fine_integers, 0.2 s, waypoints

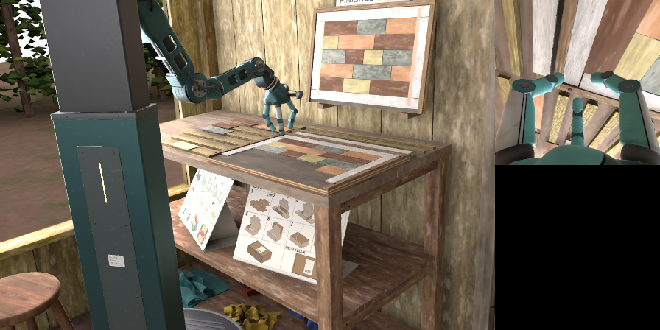R 521 -278 51, 10 -7 -99, -69 72 -12, 49, tips 0 -33 153, 28 16 152, -29 17 152. Base. Camera -1157 -704 452, 91 31 -29, 30 -95 -8
52118,-27767,5123,-11437,28472,-1604,4943,0,-3312,15294,2847,1643,15242,-2862,1652,15238,0,0,0

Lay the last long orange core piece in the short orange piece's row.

56833,-24711,5115,-13148,27679,-1797,4971,0,-3310,15298,2859,1693,15251,-2918,1627,15247,-5,0,3
